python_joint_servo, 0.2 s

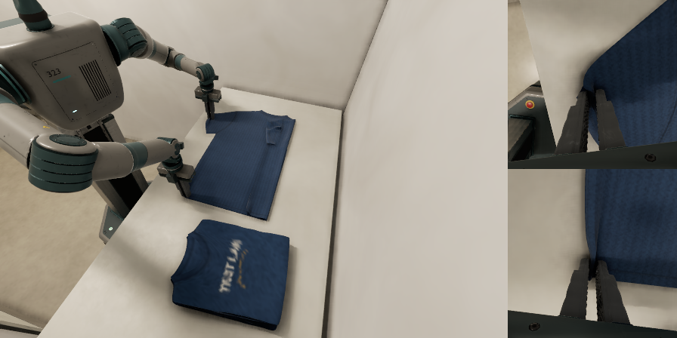R joints 94 3 -128 111 -106 54 6, 456 34 14, 7 2 -100, 95 30 7, 11. L joints -46 43 34 138 53 -99 -59, 206 493 15, 0 0 -100, 96 29 0, 11. Torso joints 754. Base. Camera 979 -296 839, -33 56 -76, 83 55 4
right.servo_j([1.634, 0.051, -2.228, 1.933, -1.857, 0.946, 0.102])
right.gripper.move(0.011)
left.servo_j([-0.809, 0.752, 0.595, 2.411, 0.930, -1.720, -1.036])
left.gripper.move(0.011)
torso.move(0.754)
base.move(0.000, 0.000, 0.000)

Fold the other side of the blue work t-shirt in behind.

right.servo_j([1.631, 0.049, -2.234, 1.918, -1.855, 0.935, 0.091])
right.gripper.move(0.008)
left.servo_j([-0.798, 0.760, 0.586, 2.399, 0.932, -1.719, -1.035])
left.gripper.move(0.007)
